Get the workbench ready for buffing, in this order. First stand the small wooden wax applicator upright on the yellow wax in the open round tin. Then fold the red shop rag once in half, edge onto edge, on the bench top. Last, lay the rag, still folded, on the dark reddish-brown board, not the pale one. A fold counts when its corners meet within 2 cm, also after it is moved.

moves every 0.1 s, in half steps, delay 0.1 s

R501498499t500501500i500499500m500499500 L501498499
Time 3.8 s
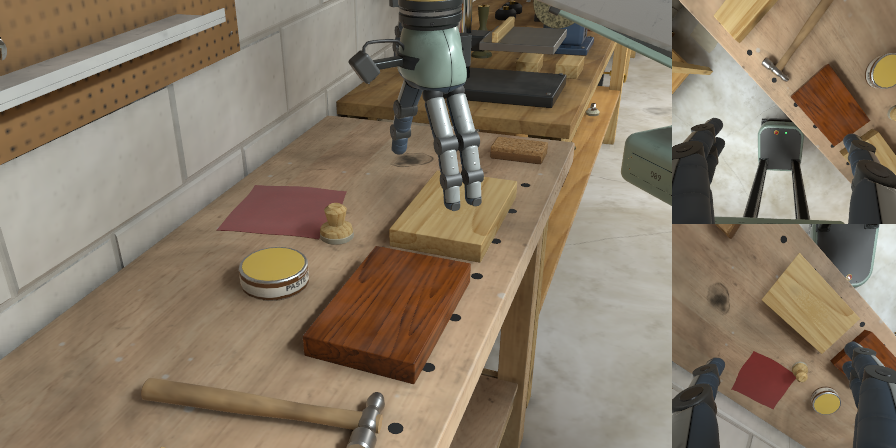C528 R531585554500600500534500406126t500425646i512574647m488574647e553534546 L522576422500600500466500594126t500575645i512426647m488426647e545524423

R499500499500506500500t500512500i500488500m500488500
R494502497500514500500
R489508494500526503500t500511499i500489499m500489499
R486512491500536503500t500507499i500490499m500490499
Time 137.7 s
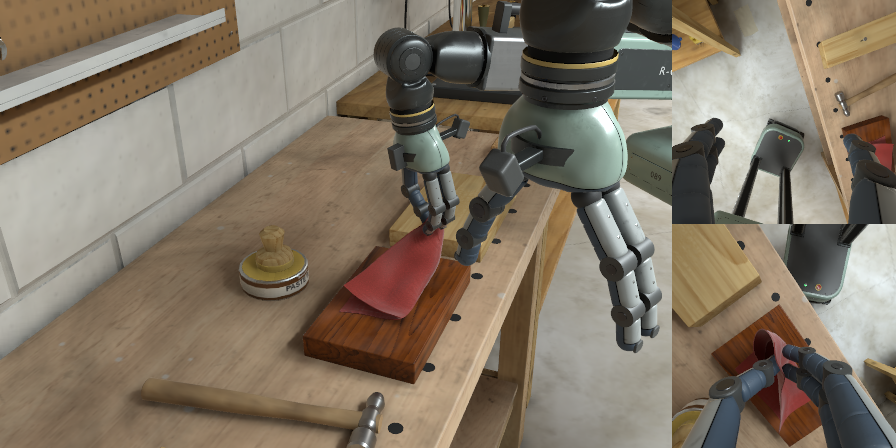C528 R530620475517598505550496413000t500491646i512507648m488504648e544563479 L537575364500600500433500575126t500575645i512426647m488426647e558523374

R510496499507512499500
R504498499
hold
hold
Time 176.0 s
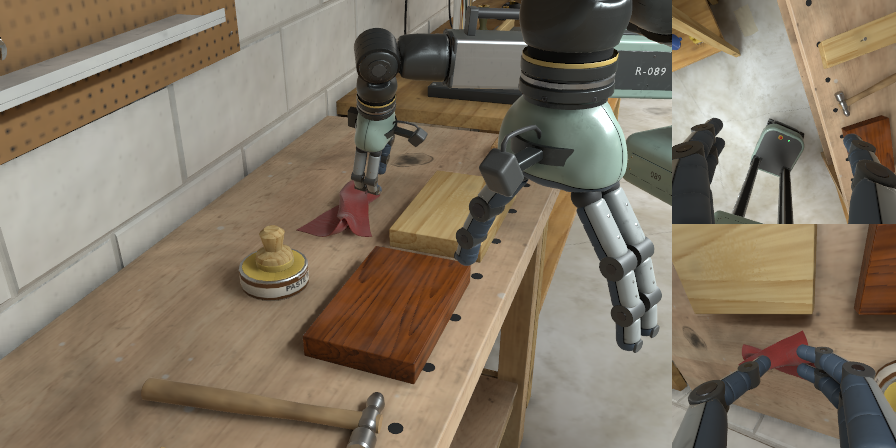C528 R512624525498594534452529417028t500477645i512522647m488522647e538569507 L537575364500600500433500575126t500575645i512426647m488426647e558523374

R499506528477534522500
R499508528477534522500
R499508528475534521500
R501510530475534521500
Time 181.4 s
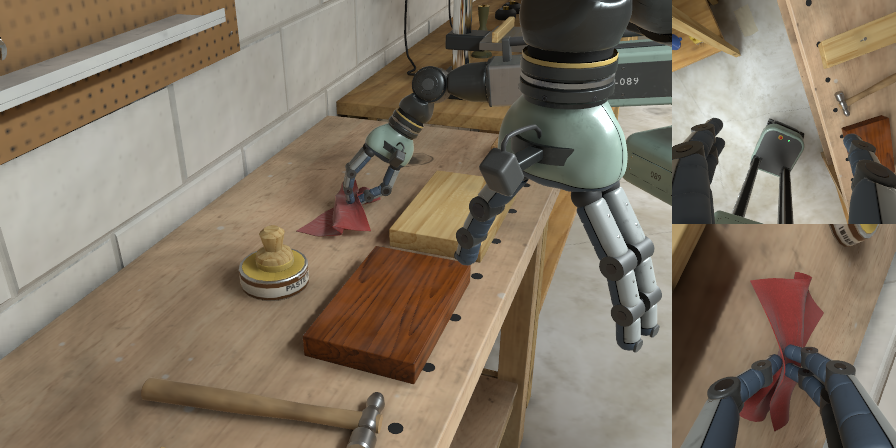C528 R503644548442581493419442490001t500489647i512508649m488506649e562591544 L537575364500600500433500575126t500575645i512426647m488426647e558523374

Rt500510496i500492497m500490496
Rt500516494i500489495m500487494
Rt500519491i500487493m500485492
hold
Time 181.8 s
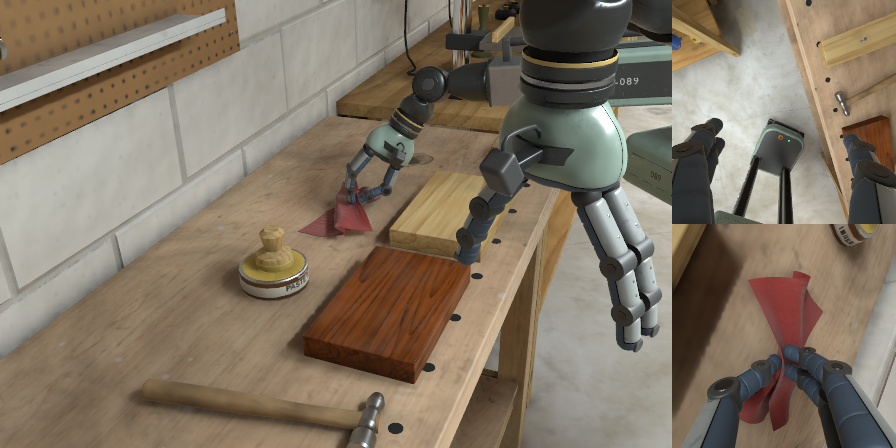C528 R503644547442581493419442490000t500489647i512507648m488505649e562591544 L537575364500600500433500575126t500575645i512426647m488426647e558523374

hold
hold
hold
R502492496500504497500
R503484494500508494500
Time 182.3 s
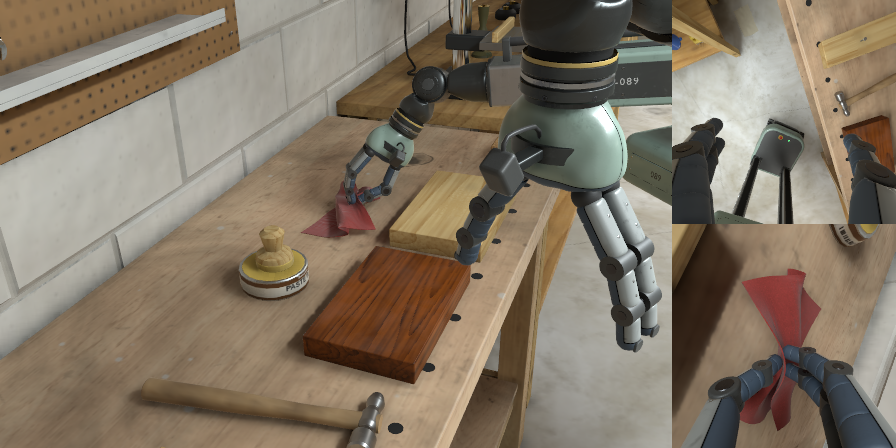C528 R503644547442581493419442490000t500490647i512507648m488506649e562591543 L537575364500600500433500575126t500575645i512426647m488426647e558523374

R506472492500514489500
R509466489500520486500
R512460486501524480500
R512458483499528479500
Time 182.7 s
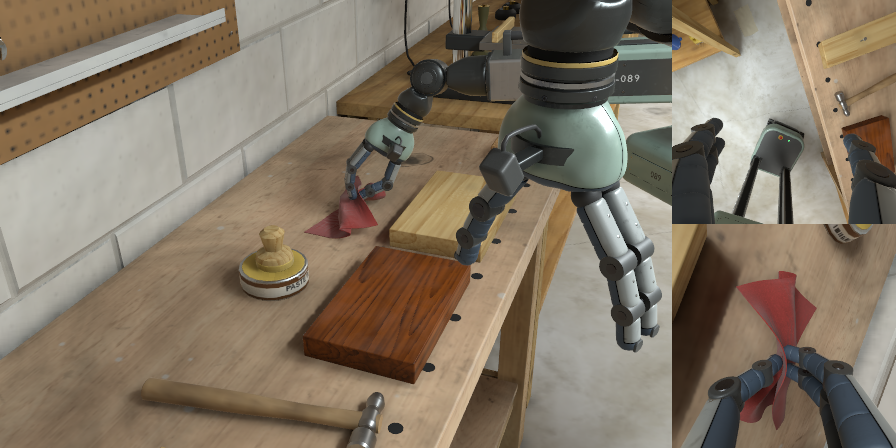C528 R505640546447585498415447498000t500490647i512506647m488506649e560585539 L537575364500600500433500575126t500575645i512426647m488426647e558523374

R515460483498530477500
R516464482496534476500
R517468481495534474500
R519472479495534474500
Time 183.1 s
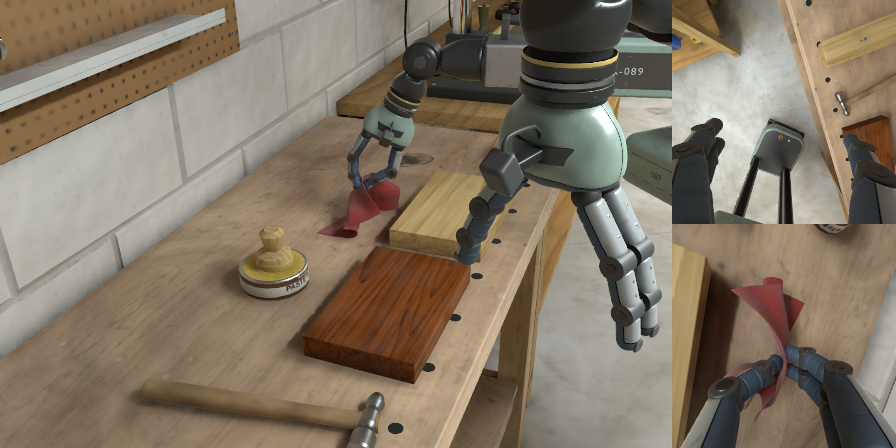C528 R507633543460591505410460515000t500490647i512506647m488506649e556577534 L537575364500600500433500575126t500575645i512426647m488426647e558523374

R519478476494534476500
R519480479494534476500
R517482481493530479500
R515484483493526481500
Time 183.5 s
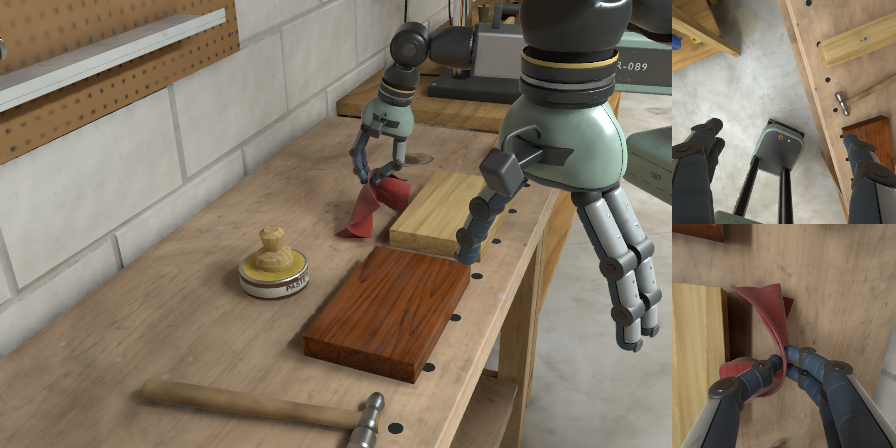C528 R511630540475597508410474535000t500490647i512506647m488506649e550572530 L537575364500600500433500575126t500575645i512426647m488426647e558523374

R512488486495520486500
R509492492497514489500
R506494494
hold
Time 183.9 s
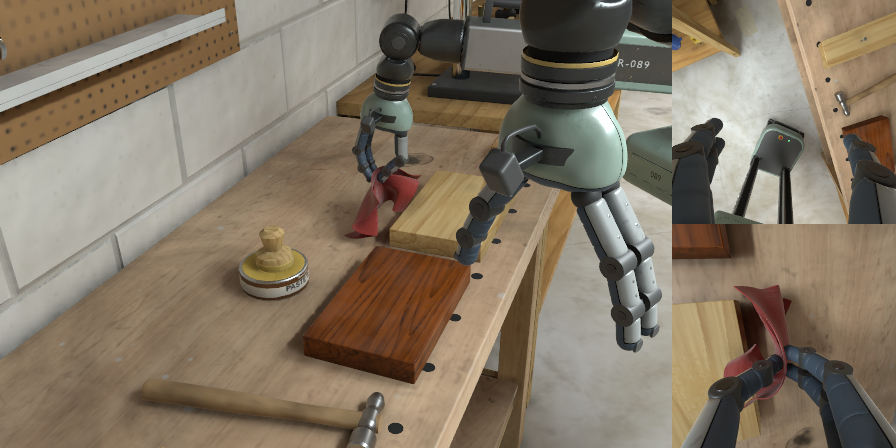C528 R513628538485598508413482546000t500490647i512506647m488506649e547570529 L537575364500600500433500575126t500575645i512426647m488426647e558523374

hold
hold
hold
hold
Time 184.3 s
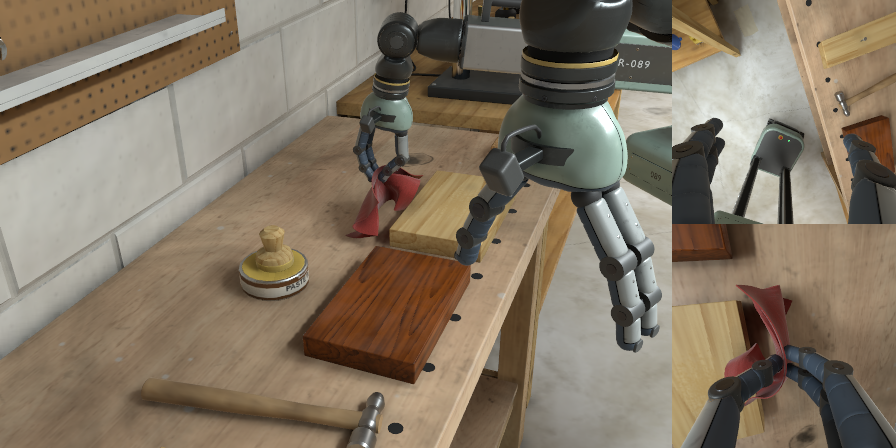C528 R513628537485599508413483546000t500490647i512506647m488506649e547570528 L537575364500600500433500575126t500575645i512426647m488426647e558523374

hold
R488498511500502503500
R475498521501504504500
R464496532501506504500
R458496534504506504500
R458496537504506504500
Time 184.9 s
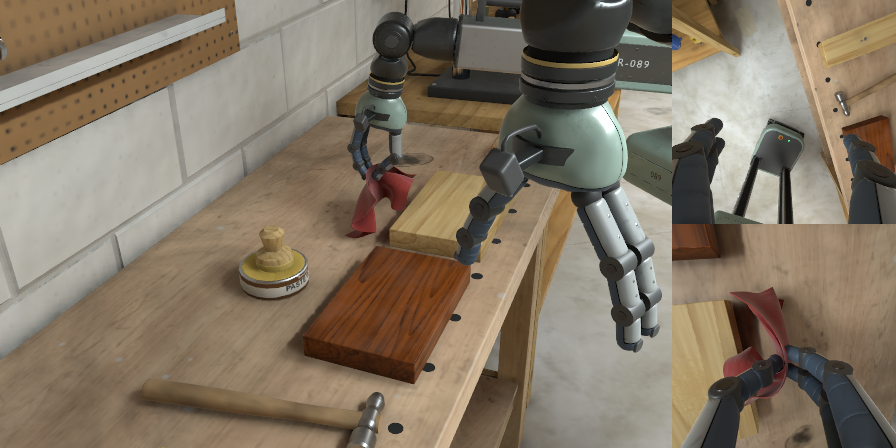C528 R509628541484598509414481548000t500490647i512506647m488506649e543570532 L537575364500600500433500575126t500575645i512426647m488426647e558523374

R459496536504506507500
R461496534503506506500
R467496529503506506500
R477496519
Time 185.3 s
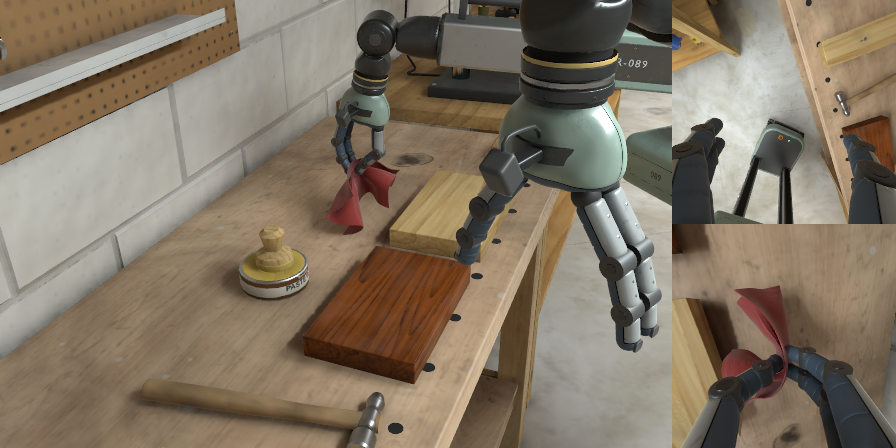C528 R502627547481597512417477551000t500490647i512506647m488506649e537570536 L537575364500600500433500575126t500575645i512426647m488426647e558523374

hold
hold
hold
R500498500
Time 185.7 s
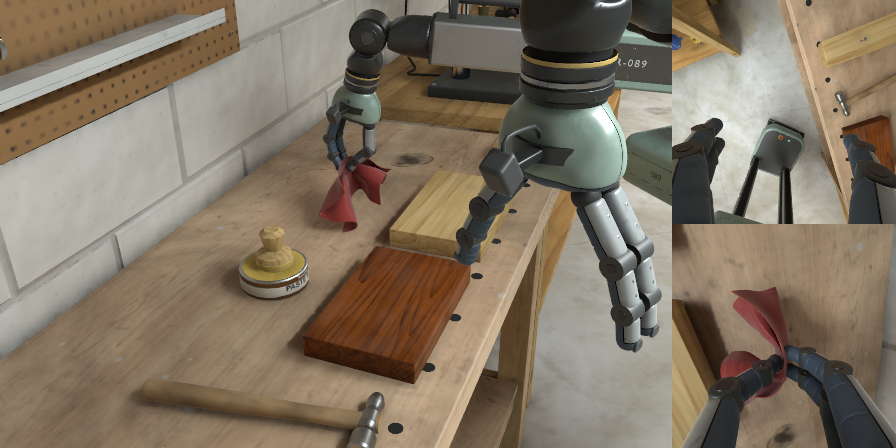C528 R500627549480597513418476552000t500490647i512506647m488506649e536570536 L537575364500600500433500575126t500575645i512426647m488426647e558523374

hold
hold
Rm500500499
Rm500504500
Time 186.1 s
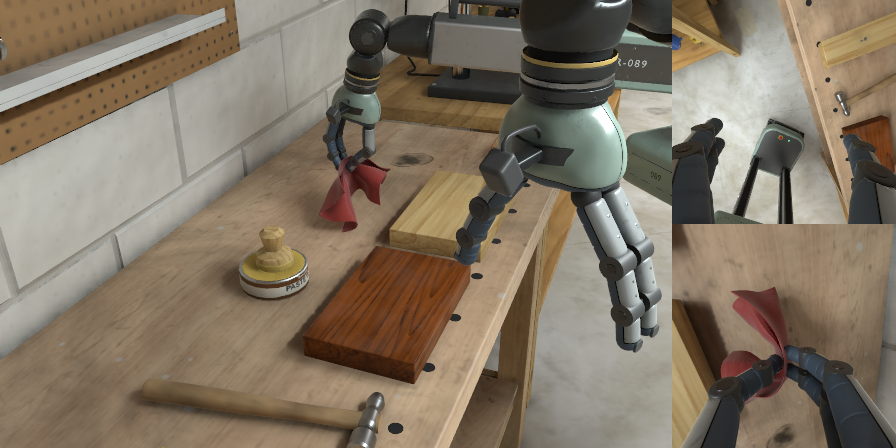C528 R499627549480597513418476551000t500490647i512506647m488506649e536570536 L537575364500600500433500575126t500575645i512426647m488426647e558523374

Rm500504500
Rm500504500
Rm500504499
Rt500514493m500504499
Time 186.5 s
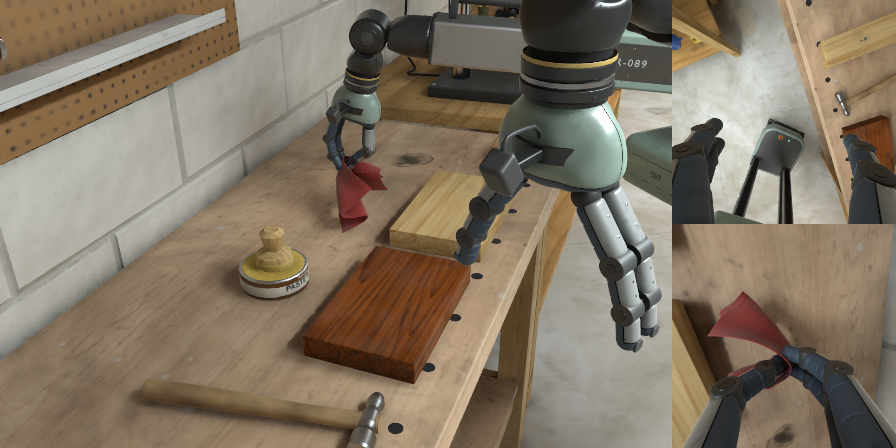C528 R499627549480597513418476551000t500494645i512506647m488513649e536570536 L537575364500600500433500575126t500575645i512426647m488426647e558523374

Rm500504499
Rm500504499
Rm500504499
Rm500504499
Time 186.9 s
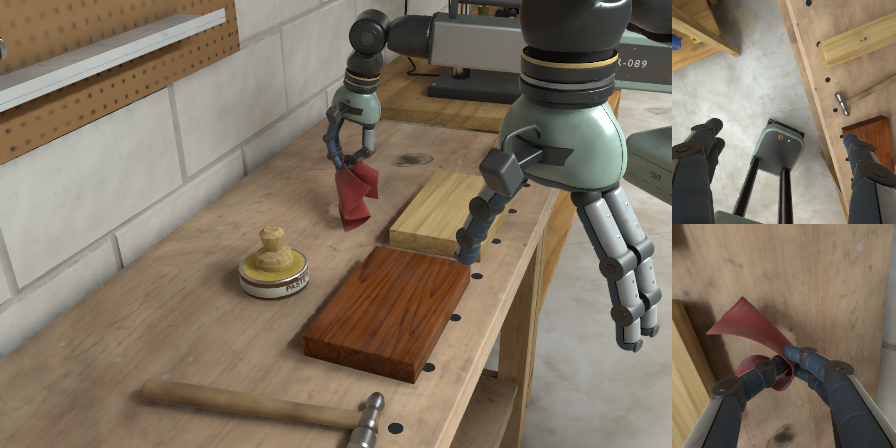C528 R499627549480597513418476551001t500494645i512507647m488517648e536570536 L537575364500600500433500575126t500575645i512426647m488426647e558523374

Rm500504499
Rm500504499
Rm500505499
Rm500505500
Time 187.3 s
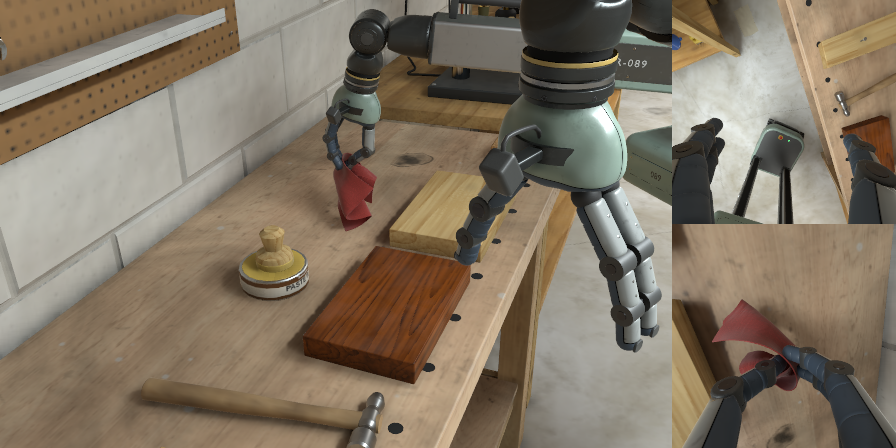C528 R499627549480597513418476551003t500494645i512507647m488522647e536570536 L537575364500600500433500575126t500575645i512426647m488426647e558523374

Rm500506500
Rm500506500
hold
R500498500500494500500
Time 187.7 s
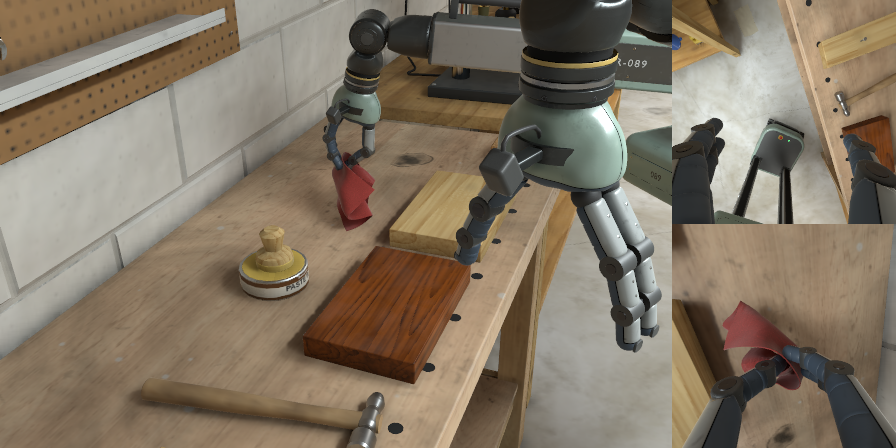C528 R499627549480597513418476551006t500494645i512507647m488528647e536570536 L537575364500600500433500575126t500575645i512426647m488426647e558523374

R499496499500488500500
R497496497497480500500
R496496496497474500500
R496498496496466498500
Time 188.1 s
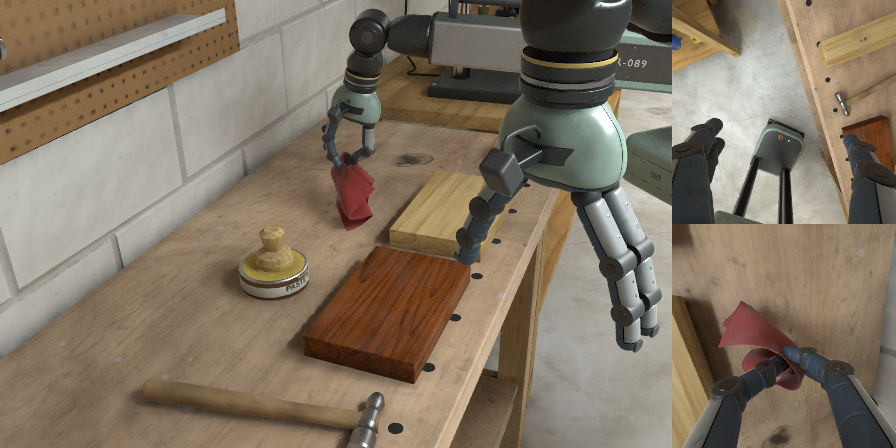C528 R499627549479597511414476545007t500494645i512507647m488530647e536570537 L537575364500600500433500575126t500575645i512426647m488426647e558523374

R494498494497460500500
R494496494496456498500
R492496494496454498500
R492496494494454500500
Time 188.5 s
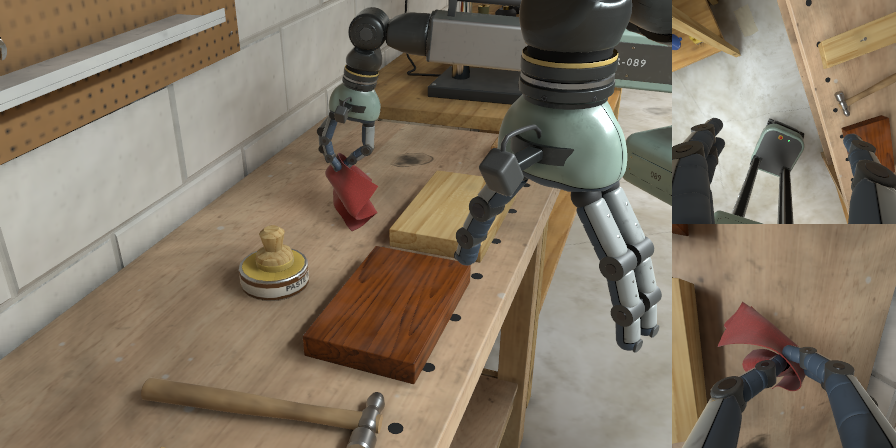C528 R498627548478597503405478524007t500494645i512507647m488530647e535569540 L537575364500600500433500575126t500575645i512426647m488426647e558523374

R492496494494454500500
R493496496496454501500
R493498496496454501500
R493498496494456500500
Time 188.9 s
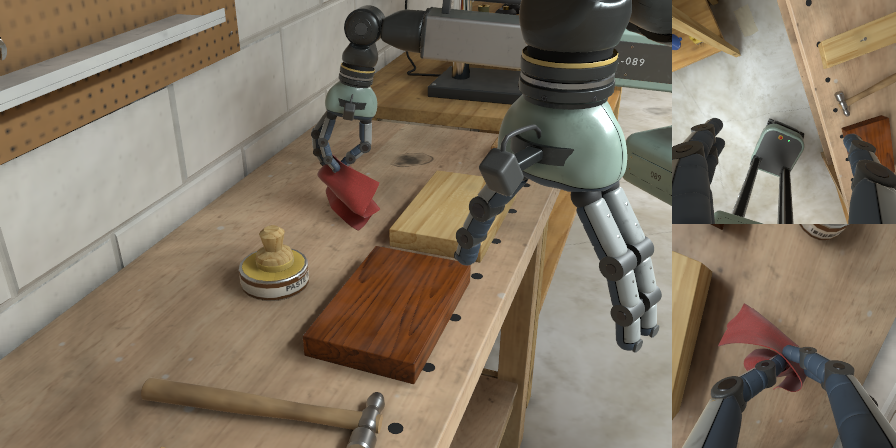C528 R496626547478597494402478497007t500494645i512507647m488530647e534569544 L537575364500600500433500575126t500575645i512426647m488426647e558523374

R494500497494456500500
R494500500494456500500
R496502501493456501500
R497506506490460501500
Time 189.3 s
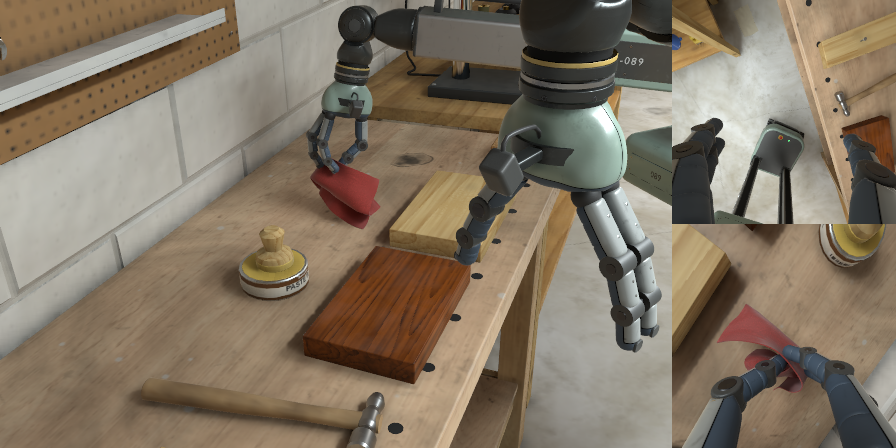C528 R495627546481597486407478472007t500494645i512507647m488530647e531569549 L537575364500600500433500575126t500575645i512426647m488426647e558523374

R500510511487466501500
R505516520484478504500
R511524529480488505500
R515528533477496505500
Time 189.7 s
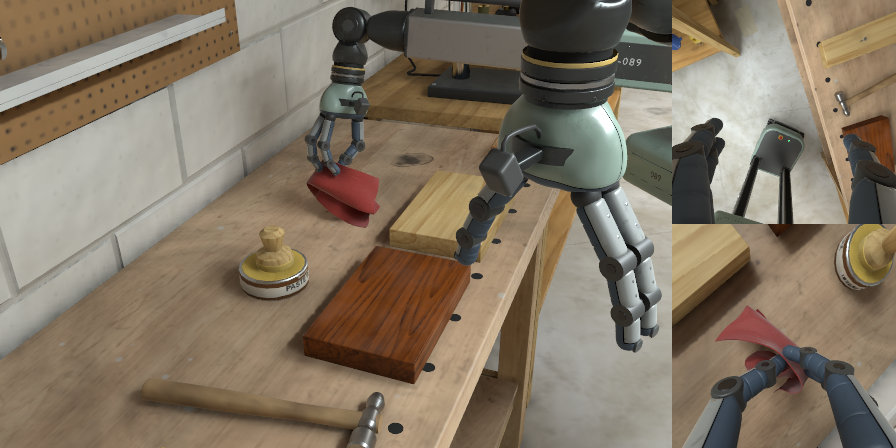C528 R495629548483595475414473457007t500494645i512507647m488530647e530573557 L537575364500600500433500575126t500575645i512426647m488426647e558523374

R516530537477498505500
R516528537477500505500
R517530539480500505500
R519526540481500507500
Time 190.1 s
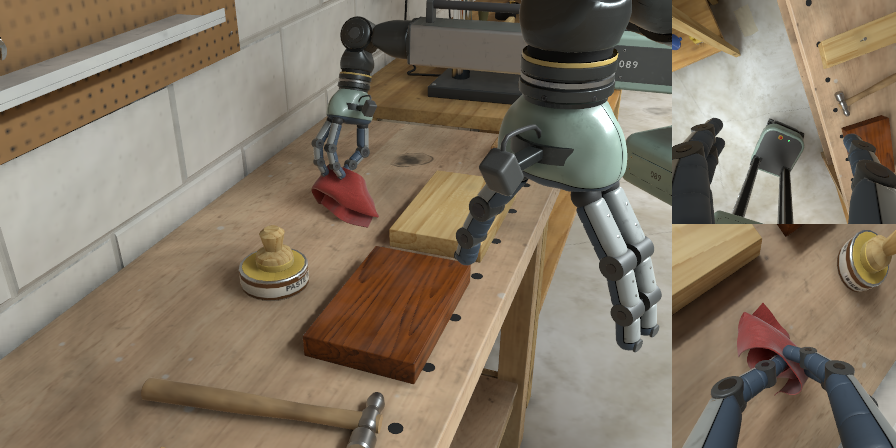C528 R498634554481590461415465460007t500494645i512507647m488530647e533580569 L537575364500600500433500575126t500575645i512426647m488426647e558523373

R520524542484500504500
R521518543487500504500
R520514542490500504500
R521512543493500504500
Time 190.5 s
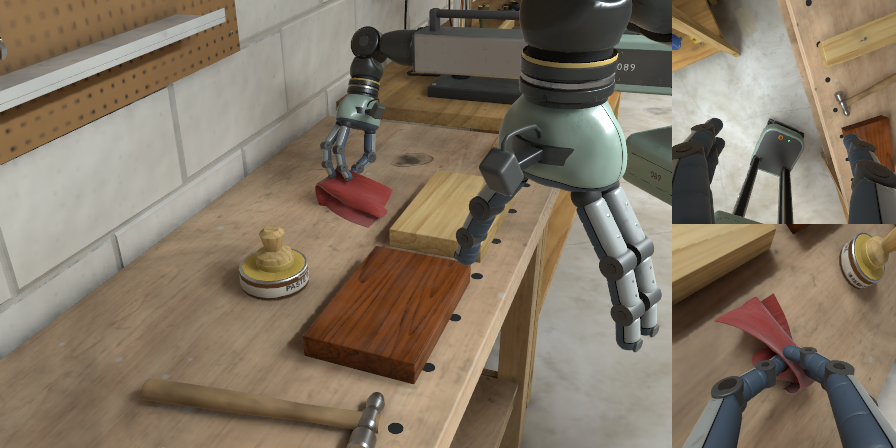C528 R501639561478586453416459464007t500494645i512507647m488530647e537586579 L537575364500600500433500575126t500575645i512426647m488426647e558523374

R521512543493500504500
R521512543494500503500
R521510543494500503500
R520510539494500503500
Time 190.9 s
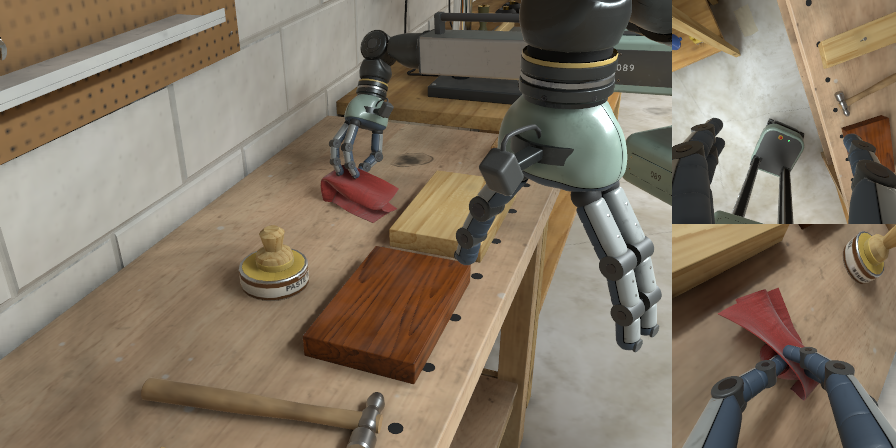C528 R505641569476583449417456465007t500494645i512507647m488530647e541589587 L537575364500600500433500575126t500575645i512426647m488426647e558523374

R517508536494500503500
R512506524
hold
hold
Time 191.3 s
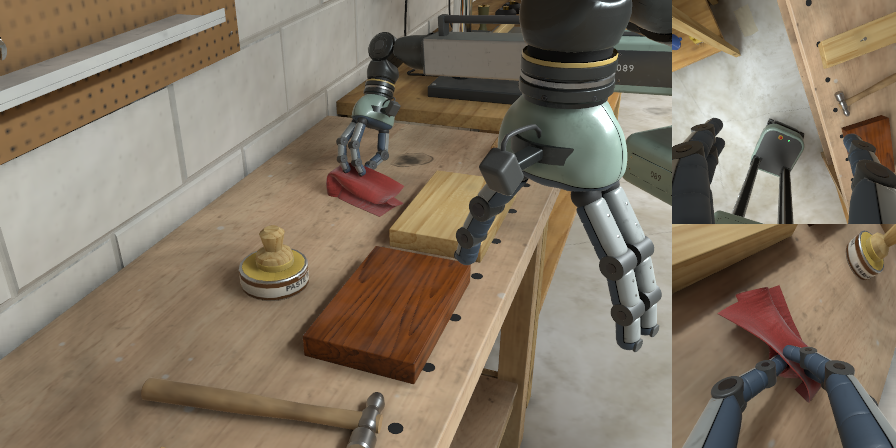C528 R508643575475581447418453467007t500494645i512507647m488530647e543591592 L537575364500600500433500575126t500575645i512426647m488426647e558523374

R501498499
hold
L500500500t500496500i500505500m500505500
L488506514500506503500t500495500
L474514533501512504500t500495500i500505500m500505500
L453526561503522509500t500496500i500504500m500504500
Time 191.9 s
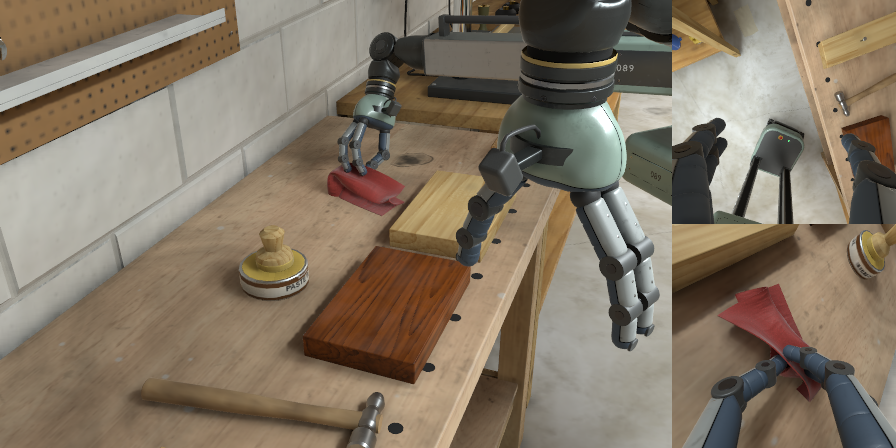C528 R508643575475581447418453467007t500494645i512507647m488530647e543591592 L536576365499600500435499576123t500571646i512431647m488431647e557524375

L438534580503528511500t500496500i500505500m500505500
L431540596502532514500
L429542603504534516500t500497500i500504500m500504500
L433542607504534516500t500497500i500504500m500504500
